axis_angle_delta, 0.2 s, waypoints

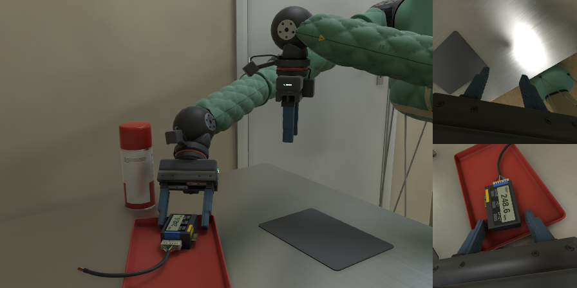R 1061 334 871, 36 64 -68, 87 -50 0, 68. L 802 277 995, 1 0 -100, -64 -77 -1, 55. Camera 1300 1071 1226, -37 -89 -26, -92 39 -2

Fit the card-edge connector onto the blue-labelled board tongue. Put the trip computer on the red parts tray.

right position: -0.5 -0.8 4.0; rotation: 0.32 0.43 0.85 0.4
left position: -0.1 0.1 0.1
